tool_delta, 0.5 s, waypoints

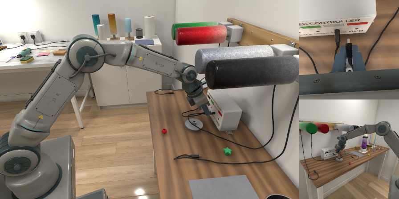R 235 479 621, 50 87 6, 11 1 -99, 11. Camera 1344, -2 55 83, 100 3 0

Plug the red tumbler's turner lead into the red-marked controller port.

R502520530499500501489
